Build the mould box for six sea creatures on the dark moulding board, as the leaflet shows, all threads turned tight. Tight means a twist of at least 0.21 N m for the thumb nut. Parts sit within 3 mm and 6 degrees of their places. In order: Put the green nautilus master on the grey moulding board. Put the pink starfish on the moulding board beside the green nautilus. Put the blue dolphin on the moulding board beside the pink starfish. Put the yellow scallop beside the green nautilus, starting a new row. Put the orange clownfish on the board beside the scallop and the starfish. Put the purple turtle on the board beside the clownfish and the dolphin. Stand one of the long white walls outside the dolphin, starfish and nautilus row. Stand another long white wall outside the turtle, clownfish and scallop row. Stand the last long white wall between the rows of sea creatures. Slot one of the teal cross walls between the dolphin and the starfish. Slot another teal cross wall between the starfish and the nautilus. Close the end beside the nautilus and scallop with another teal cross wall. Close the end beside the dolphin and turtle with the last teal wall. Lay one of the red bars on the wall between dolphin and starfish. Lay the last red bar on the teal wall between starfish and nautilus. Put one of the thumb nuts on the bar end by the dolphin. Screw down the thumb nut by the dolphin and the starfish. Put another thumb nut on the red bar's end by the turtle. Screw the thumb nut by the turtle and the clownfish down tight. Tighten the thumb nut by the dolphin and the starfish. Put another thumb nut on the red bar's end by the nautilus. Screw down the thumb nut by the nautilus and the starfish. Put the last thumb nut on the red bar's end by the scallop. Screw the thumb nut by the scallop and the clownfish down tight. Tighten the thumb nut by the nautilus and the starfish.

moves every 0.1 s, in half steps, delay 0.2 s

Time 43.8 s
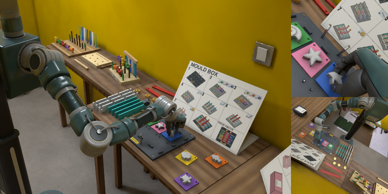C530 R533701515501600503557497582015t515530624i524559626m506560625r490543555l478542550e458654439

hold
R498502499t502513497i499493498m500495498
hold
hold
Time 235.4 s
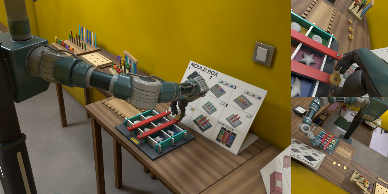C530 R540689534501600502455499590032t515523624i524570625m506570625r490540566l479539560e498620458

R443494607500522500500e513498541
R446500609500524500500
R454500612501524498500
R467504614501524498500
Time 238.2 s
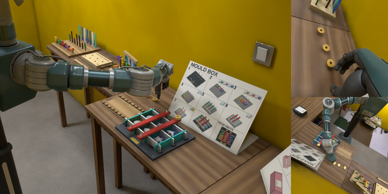C530 R519690582500600501499499600032t515523624i524570625m506570625r490540566l479539560e493623483

hold
hold
R494484508500502500500t500498500i500503501m500503500
R491478523500506500500t500495500i500505501m500505500
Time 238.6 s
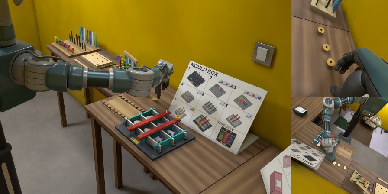C530 R519690581500600501499499600032t515523624i524570625m506570625r490540566l479539560e493623482

R487502554500512500500m500505500
R481544577500516500500t500497500i500503500
R480562574500514500500
R484556555500512500500
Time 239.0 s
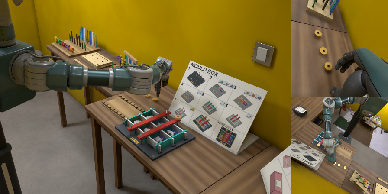C530 R518688586500600502503498600040t515519624i524574626m506574625r490540566l479539560e492622486

R492534526
R494518508
R498504499
hold
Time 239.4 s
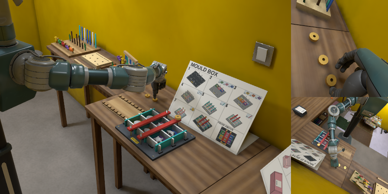C530 R516699598499600501511499599042t515518624i524575626m506575625r490540566l479539560e488628499

R496500499
hold
hold
hold
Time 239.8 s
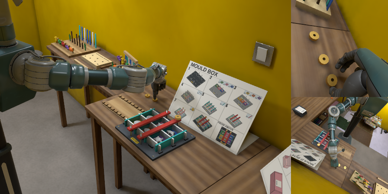C530 R516700598500600502511499599042t515518624i524575626m506575625r490540566l479539560e487629500

Re496520499
Re492536497
Re489544495
Re487542498
R496498499e486542503
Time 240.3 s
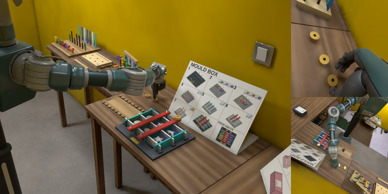C530 R516700598500600501511499599042t515518624i524575626m506575625r490540566l479539560e487632499

R494498501e483542503
Re481542506
Re480540508
Re477540508
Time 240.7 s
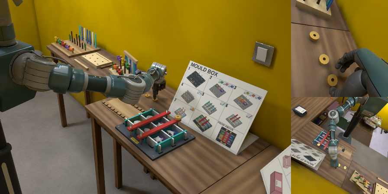C530 R516700598500600501511499599042t515518624i524575626m506575625r490540566l479539560e485640498

R497498501e475538512
Re473536515
Re471534517
R496498499e470534518
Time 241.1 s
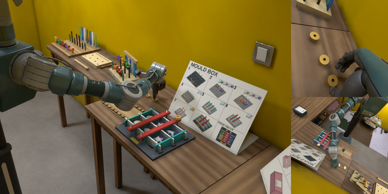C530 R516700598500600501511499599042t515518624i524575626m506575625r490540566l479539560e480648499

Re469532520
Re467528523
Re467524526
Re472518522
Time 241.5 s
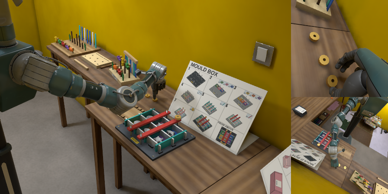C530 R516700598500600501511499599042t515518624i524575626m506575625r490540566l479539560e475655502

hold
hold
hold
R501514498
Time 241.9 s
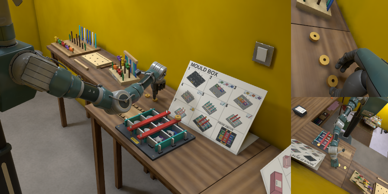C530 R516701598500600501511499599042t515518624i524575626m506575625r490540566l479539560e470659505

R502532497501500498500
R501536496
R498524496
R497510498
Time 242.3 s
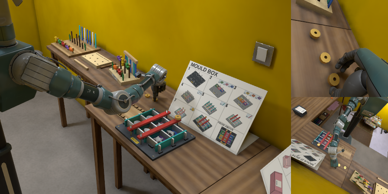C530 R517705598500600501511499599042t515518624i524575626m506575625r490540566l479539560e469660506

hold
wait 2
Rt500506500i500494500m500495500
hold
Ri500494500m500495500
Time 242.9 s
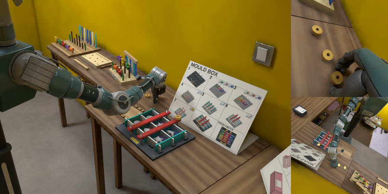C530 R517707597500600502511498599042t515518624i524575626m506575625r490540566l479539560e469661505

Rt500504500i500494500m500495500
Rt500504500i500494500m500495500
Ri500494500m500495500
Rt500504500i500498500m500495500
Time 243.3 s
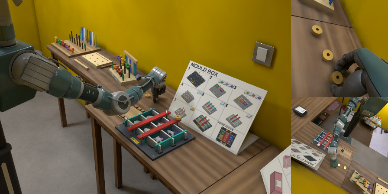C530 R517707597500600502511498599029t515524624i524568626m506569625r490540566l479539560e469661505

Rt500499500m500494500
Rt500504499i499496499m500498499
Rt501513497i499492498m500495498r500500498l500500498
Rt501518495i499491497m500495497r500500497
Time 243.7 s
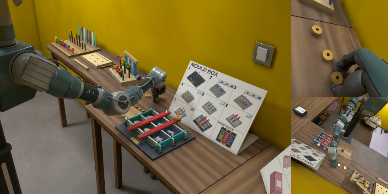C530 R517707597500600502511498599024t515525625i524565626m506564626r490540566l479539560e469661505

Rm500494497l501500497
Rt502517496i498491498m499493497r500500497
Ri498491498m499492497r500500497l501501497
hold
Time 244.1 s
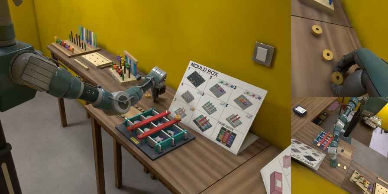C530 R517707597500600502511498599022t514527624i524563625m507564625r490540563l479539558e469661505

Rt503517495i498490497r500500497l500500498
Rt503518495m500492497l500500498
R497496501m500491497r500501497l500500498
R497478501t502519495i499489497l500501498
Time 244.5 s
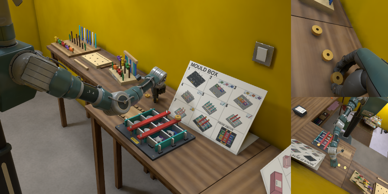C530 R517707597500600502511498599021t514527624i524563626m506564625r490540560l479540555e469661505

R496458495
R493436471500494500500
R487430442500484500500r500501499l500501499
R482446410500476500500t503521494i497489496m499490496
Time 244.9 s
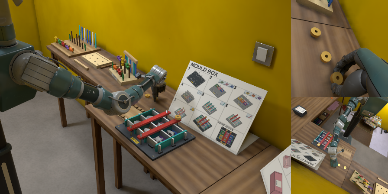C530 R517703597500600502511498599021t515527624i525563626m506564626r490541557l478540553e470660505

R478468388500470500500t503522493i497488496l500501499
R475484375499466502500r499501499
R475486375499464502500
R474488377499464502500
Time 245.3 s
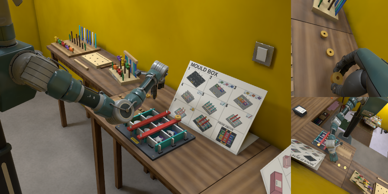C530 R514693582501600502497498600021t514527624i524563626m506564626r490542557l478541552e473664490

R475488375499466502500
R473486374499466502500
R474486372499466502500
R475486375499464502500
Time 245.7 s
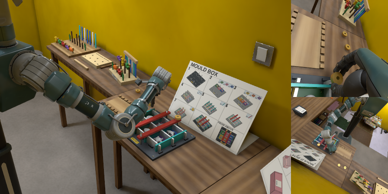C530 R509691560501600502476498597021t515527624i524563626m506564626r490542556l478542551e475666469

R475486375499464502500
R475486375499466502500e485480409
R475486375500466500500
R475488375500466500500
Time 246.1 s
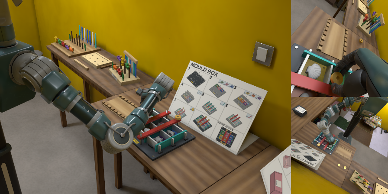C530 R504688533501600502452499587021t515527624i524563626m506564626r490542556l478542551e474663449

R476488381499466502500
R480496403499472502500
R485504431499480502500e483482454
R492512463e492482470
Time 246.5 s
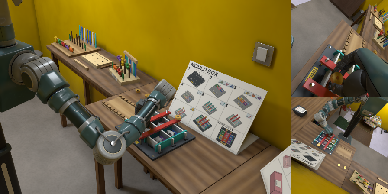C530 R499685509501600502433499574021t515527624i524563626m506564626r490542556l478542551e469658431

R496510485e501480481
hold
hold
hold
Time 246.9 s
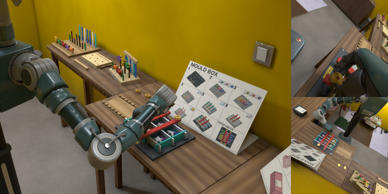C530 R497687499500600502427499568021t515527624i524563626m506564626r490542556l478542551e467655424

R496500499
R496502499498498499500
R496504499
R498504499
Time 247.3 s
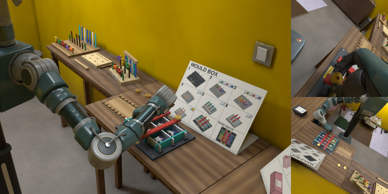C530 R497687499500600502427499568021t515527624i524563626m506564626r490542556l478542551e467654424

R498506499
R497506501
R497506501
R497506501
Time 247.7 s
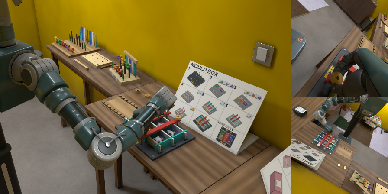C530 R497689499500600501426500567021t515527624i524563626m506564626r490542556l478542551e467654424

hold
hold
hold
R498502499
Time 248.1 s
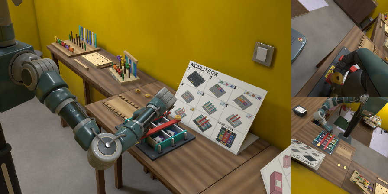C530 R497690499500600501426500567021t515527624i524563626m506564626r490542556l478542551e467655424

R498504499502500501500
R498504499
R498504499
hold
hold
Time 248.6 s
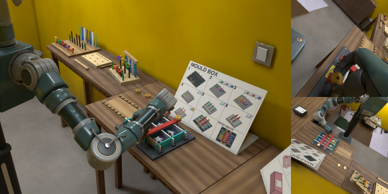C530 R497691499500600502426499567021t515528624i524563626m506564626r490542556l478542551e466655424

Rt502516496i499491497m500492497
Rt500506499i500497499m500497499
Rt500499500i500501500m500501500
Rt500499500i499501500m500501500
Rt500498500i499502500m500502500
Rt500498500i500502500m500502500
Rt500495500i500506500m500505500r500499501l500499501
Rt501497500i500506499m500504499r501497503l500500503
Rt501499500i500504499r500498506l501498505
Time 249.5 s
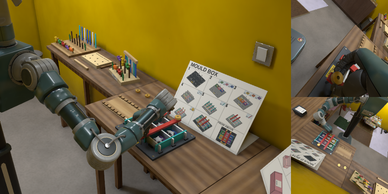C530 R497691499500600502426499567026t514525625i524566626m506567626r490542556l478542551e466655424

Ri500501500r500499505l501499503
Rt500501500i500499500l501498504
Rr500500502
Rm501499500r500500502l501499503
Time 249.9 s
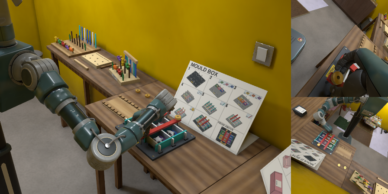C530 R497691499500600502426499567033t515523625i524571625m506571625r490540561l478540556e466655424

Rr500500502l500500502
Rr500500502
Rr500500502l500500501
R503498507
R515498517499500497500
R515498527
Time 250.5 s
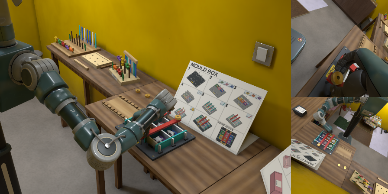C530 R497691499500600502426499567032t515523625i524570625m507570625r490540565l478539559e466655424

R501498530
R475498507
R448498466
R455500439500502500500
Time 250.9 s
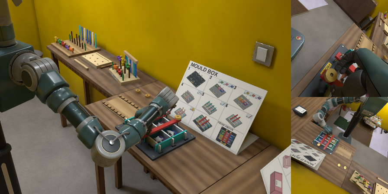C530 R500691504501600501426500567032t515523625i524570625m507570625r490540566l478539560e469655428

R488500440
R530498477t504505499
R558500528t501502500
R547500559
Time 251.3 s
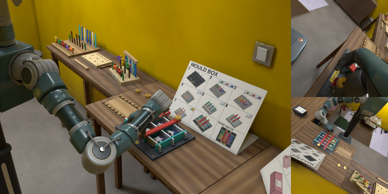C530 R494691496501600502427500568033t514522625i524570625m507570625r490540566l478539560e463656420

R511500558t499500500m498493499
R468500522m499498500
R437498471
R451498441
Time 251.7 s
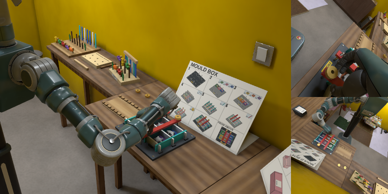C530 R501691503501600501427500568032t515524625i524571626m507570625r490540566l478539560e470654428

R488500440t505503500
R531500480t504504500
R557500530t501501500
R547498559
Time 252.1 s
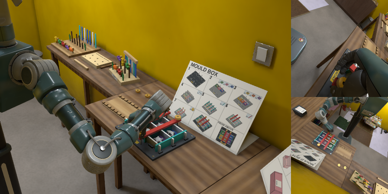C530 R494691495501600501427500568032t514522624i524570625m506570625r490540566l478539560e463655420

R511500558
R468500522
R436498473
R449498440
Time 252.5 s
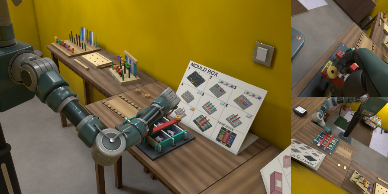C530 R501691503501600501427500568032t515524624i524572626m506571626r490540566l478539560e470653427

R488500440
R532498478t503504500
R559500531
R547500559
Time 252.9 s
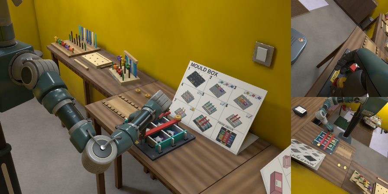C530 R494691495501600501427500568033t514522624i524570625m506570625r490540566l478539560e463654419

R511500558m499493498
R468500522
R437498471
R451498441m500501500
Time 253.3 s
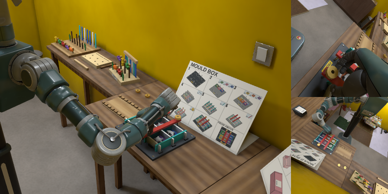C530 R501691503500600501427500568032t515524625i524571626m506570625r490540566l478539560e471652427

R487500442
R531500480
R558500528
R545498558m500499500
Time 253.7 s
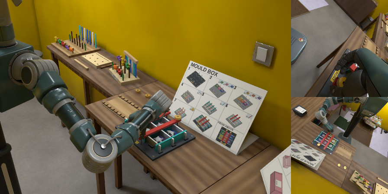C530 R494691495501600501427500568033t515523625i524570625m506570625r490540566l478539560e464653419

R511500558m499493499
R467500523
R437498471m500499500
R449498440
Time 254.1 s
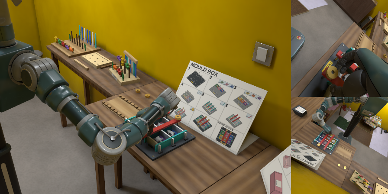C530 R501692503501600501427500568033t515523625i524572626m506571625r490540566l478539560e471651426

R488500440
R531500480
R559500531
R547498559
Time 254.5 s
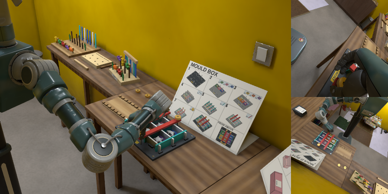C530 R494691495501600501427500568032t515523625i524570625m506570625r490540566l478539560e464652418

R511498558
R468500522
R437500471
R451498441
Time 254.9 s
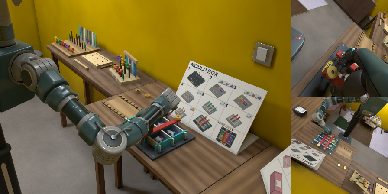C530 R501692503501600501427500568032t515523625i524571626m506571625r490540566l478539560e471650426

R486500439
R531498480
R559500531
R547498559
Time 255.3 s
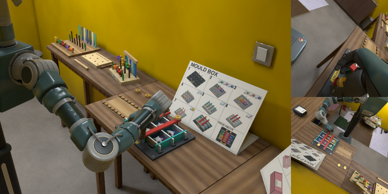C530 R494692495501600501427500568032t515523625i524570625m506570625r490540566l478539560e464651418

R511500558
R468500522
R437500471
R449498440
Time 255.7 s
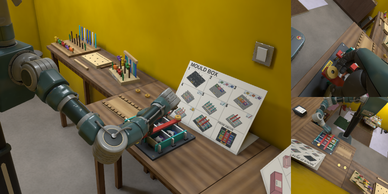C530 R501692503500600501427500568032t515523625i524572626m506571625r490540566l478539560e472649425

R486500439
R531498480
R559500531
R547498559
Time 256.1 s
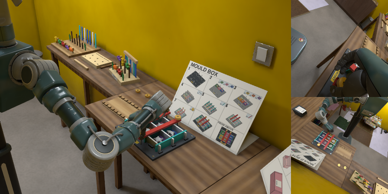C530 R494692495501600501427500568032t515523625i524570625m506570625r490540566l478539560e465649417

R511500558
R468500522
R437498471
R451498441
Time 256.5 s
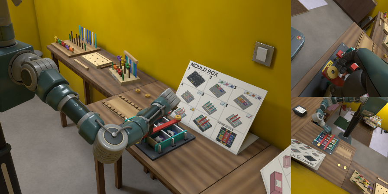C530 R501692503501600501427500568032t515523625i524572626m506571625r490540566l478539560e472648425

R488500440
R531500480
R557500530
R547498559
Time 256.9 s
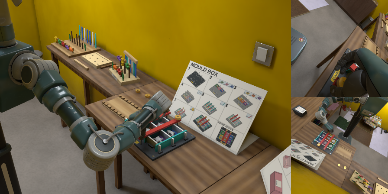C530 R494692495501600501427500568032t515523625i524570625m506570625r490540566l478539560e465648417

R511498558e533492537
R470500523
R439500472
R448498442
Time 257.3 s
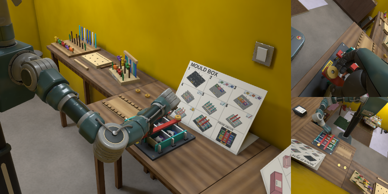C530 R501692503501600501427500568033t515523625i524572626m506571625r490540566l478539560e473646424

R483500440
R527500475
R556500524
R557498552
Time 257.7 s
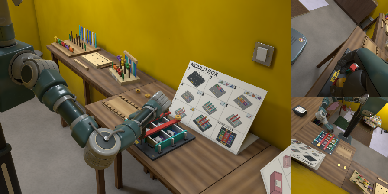C530 R493692496501600501427500568033t515523625i524570625m506570625r490540566l478539560e466646416

R541498539
hold
Ri499493499
Ri499493499
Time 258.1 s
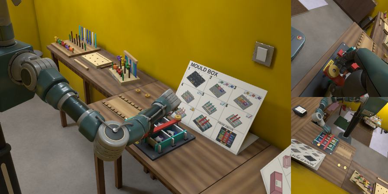C530 R503692501501600501426500568035t515523625i525576626m506571625r490540566l478539560e473643423

R496498499i499492499
R483500510i499491499
R467500523i500491498
R446500501500498500500e476526486
